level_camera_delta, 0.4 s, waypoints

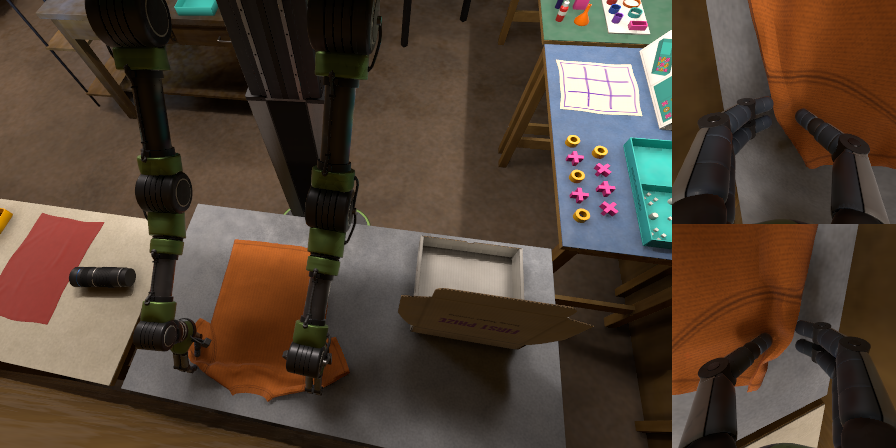R -515 1113 169, -6 92 -39, -15 -39 -91, 24, tips 0 -22 145, 12 20 147, -12 20 147. L -148 1112 110, -6 92 -39, 15 39 91, 24, tips 0 21 145, 12 -20 147, -12 -20 146. Base. Camera 1943, -8 88 47, 100 9 0

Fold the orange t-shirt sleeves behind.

R497448491496502499505t500497500i500503500m500503500 L496449493496498502506t500504500i500496500m500496500 B500500500
